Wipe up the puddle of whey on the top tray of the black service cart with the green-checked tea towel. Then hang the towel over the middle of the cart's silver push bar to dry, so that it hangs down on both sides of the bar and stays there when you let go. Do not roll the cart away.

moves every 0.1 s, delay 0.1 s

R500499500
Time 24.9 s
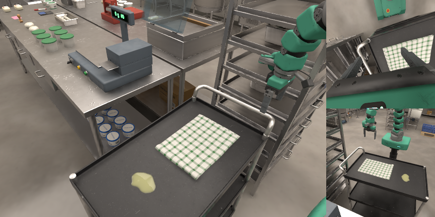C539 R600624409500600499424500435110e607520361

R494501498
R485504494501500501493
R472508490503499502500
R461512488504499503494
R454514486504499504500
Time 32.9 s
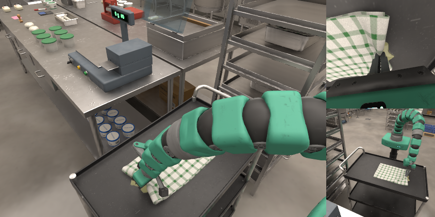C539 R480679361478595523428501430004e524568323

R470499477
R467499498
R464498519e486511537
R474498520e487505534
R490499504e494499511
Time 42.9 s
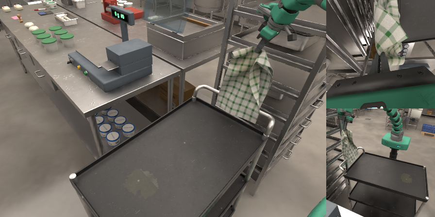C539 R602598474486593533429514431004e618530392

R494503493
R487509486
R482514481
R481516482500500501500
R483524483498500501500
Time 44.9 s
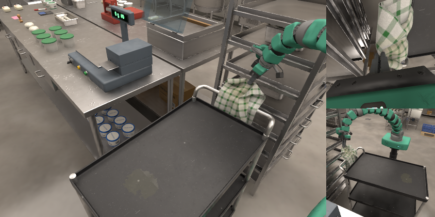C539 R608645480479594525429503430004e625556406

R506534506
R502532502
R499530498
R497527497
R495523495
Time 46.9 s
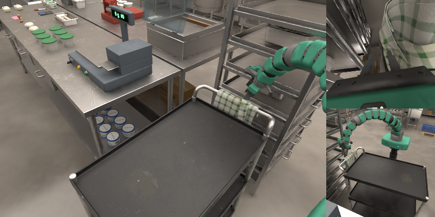C539 R609670480479594526429504430044e624573413

hold
R502492499
R505483499
R509471498
R513463498500500500507
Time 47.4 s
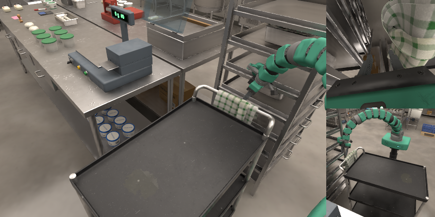C539 R610666480479594526429504430046e625571412

R514458496
R514455493500500500516
R513451488
R513451484499500501514
R512451482
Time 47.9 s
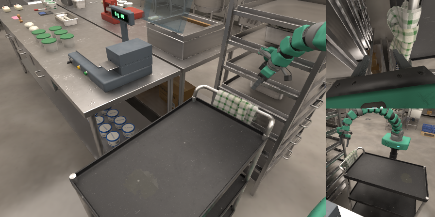C539 R617643476479594527428504430082e631556405

R511454481499500500507
R508462484
R506471488
R503484492
hold
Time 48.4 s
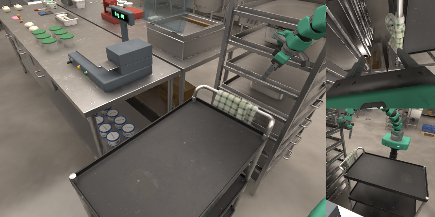C539 R622623469479594527428504431090e637541394

hold
R500499500
hold
hold
hold
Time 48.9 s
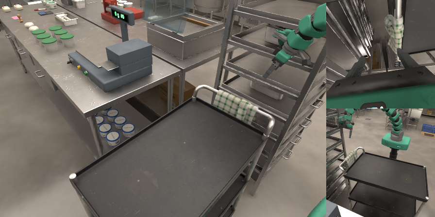C539 R622623468479594526428504430090e637540393

hold
hold
hold
hold
hold
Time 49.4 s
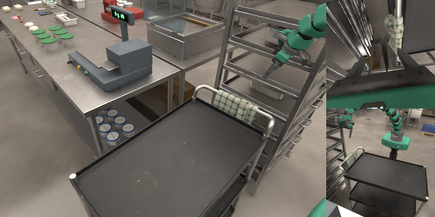C539 R622623468479594526428504430090e637540393

hold
hold
hold
hold
hold
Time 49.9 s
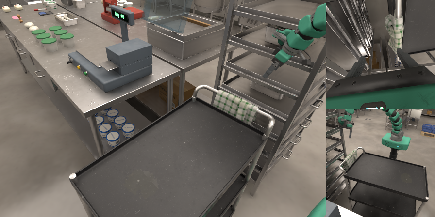C539 R622623468479594526428504430090e637540393

hold
hold
hold
hold
hold
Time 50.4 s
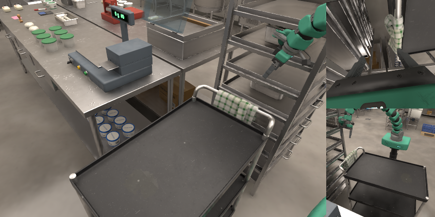C539 R622623468479594526428504430090e637540393

hold
hold
hold
hold
hold
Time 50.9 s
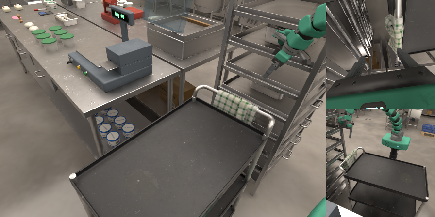C539 R622623468479594526428504430090e637540393

done
